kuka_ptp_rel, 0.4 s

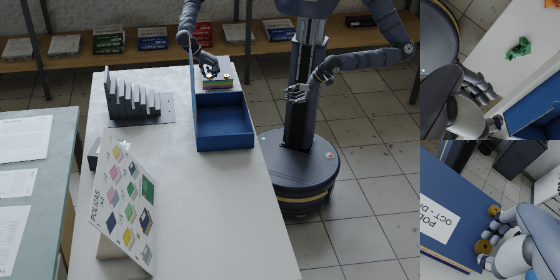R joints -2 61 -18 99 93 -85 -106, 314 -352 871, 0 0 -100, -45 89 0, 20, tips 15 29 125, 24 65 125, 6 63 125, -10 40 66, -22 39 59. L joints 8 42 -47 118 48 -52 157, 389 42 906, 33 -92 -21, 7 -20 98, 24, tips 15 -28 124, 21 -66 125, 4 -66 125, -12 -67 122, -28 -69 109. Torso joints 814. Base. Camera 2096 474 2046, -71 -33 -62, -41 91 -2

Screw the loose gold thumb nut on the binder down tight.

R: PTP_REL {A1 -23.72, A2 3.15, A3 16.82, A4 7.84, A5 2.27, A6 26.72, A7 26.46}
R: GRIP(2.7)
R: SET_thumb({thumb_x 0.4, thumb_y 6.3, thumb_z -2.2})
R: SET_index({index_x -0.2, index_y -3.4, index_z -0.9})
R: SET_middle({middle_x 0.0, middle_y -3.8, middle_z -1.1})
R: SET_ring({ring_x 0.1, ring_y -0.1, ring_z -3.7})
R: SET_little({little_x 0.5, little_y 0.0, little_z -3.0})
L: PTP_REL {A1 -0.01, A2 0.10, A3 0.03, A4 -0.03, A5 0.16, A6 0.11, A7 -0.10}
L: GRIP(24.0)
